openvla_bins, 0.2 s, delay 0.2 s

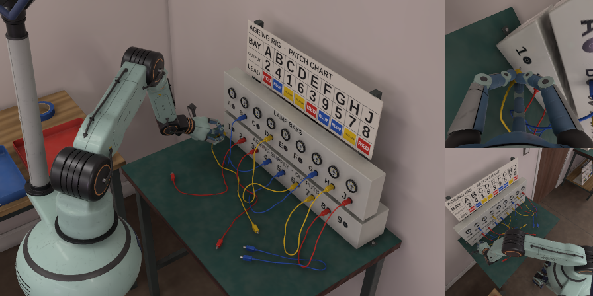R -7 -57 2087, 72 13 68, 69 4 -73, 3, tips 0 -14 146, 1 0 142, -11 7 146. Base. Camera 2090, 0 -78 -63

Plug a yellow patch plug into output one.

128 128 128 128 128 128 0 128 128 128 128 128 128 128 128 128 128 128 128
